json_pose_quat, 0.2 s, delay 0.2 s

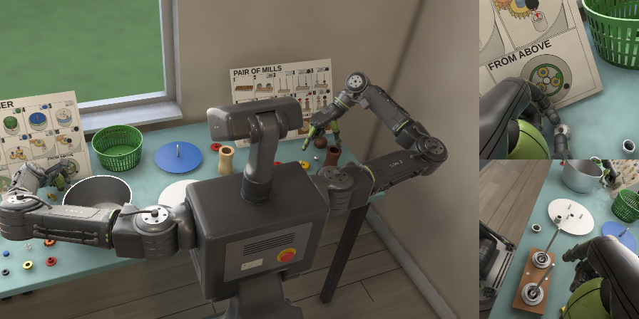R 310 -358 218, -26 4 -97, 18 98 -1, 72, tips 15 -12 123, 16 106 124, 6 44 74, -10 40 66, -21 39 59. L 565 427 8, 0 -37 -93, -100 2 0, 4, tips 18 -34 106, 18 -60 107, 6 -45 62, -10 -42 56, -22 -42 51. Base. Camera -545 293 1079, 68 -29 -67, -34 -94 6
{"right": {"position": [0.310, -0.358, 0.218], "rotation": [0.131, -0.088, -0.988, -0.007], "gripper": 0.072, "thumb": [0.015, -0.012, 0.123], "index": [0.016, 0.106, 0.124], "middle": [0.006, 0.044, 0.074], "ring": [-0.010, 0.040, 0.066], "little": [-0.021, 0.039, 0.059]}, "left": {"position": [0.565, 0.427, 0.008], "rotation": [0.133, 0.689, -0.700, 0.133], "gripper": 0.004, "thumb": [0.018, -0.034, 0.106], "index": [0.018, -0.060, 0.107], "middle": [0.006, -0.045, 0.062], "ring": [-0.010, -0.042, 0.056], "little": [-0.022, -0.042, 0.051]}, "base": [0.000, 0.000, 0.000]}

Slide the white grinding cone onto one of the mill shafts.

{"right": {"rotation": [0.130, -0.088, -0.988, -0.007], "index": [0.015, 0.105, 0.124], "middle": [0.006, 0.043, 0.074], "ring": [-0.010, 0.040, 0.065], "little": [-0.021, 0.039, 0.060]}, "left": {"position": [0.554, 0.427, 0.015], "rotation": [0.146, 0.631, -0.752, 0.118], "gripper": 0.029, "thumb": [0.015, -0.016, 0.107], "index": [0.016, -0.077, 0.108], "middle": [0.006, -0.044, 0.070], "ring": [-0.010, -0.040, 0.062], "little": [-0.021, -0.040, 0.055]}}
